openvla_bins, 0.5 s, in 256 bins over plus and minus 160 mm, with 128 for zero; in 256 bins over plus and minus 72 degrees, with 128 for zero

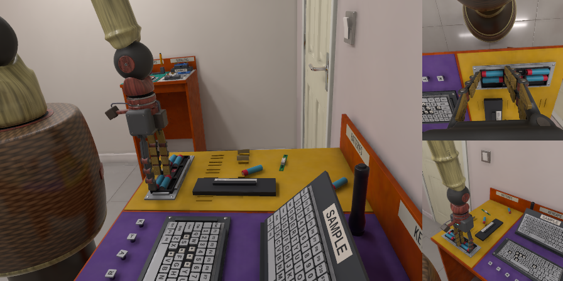R -134 85 757, 11 92 38, 17 -40 90, 62. Camera 394, -11 -92 -39

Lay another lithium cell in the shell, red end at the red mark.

128 125 128 128 128 128 118
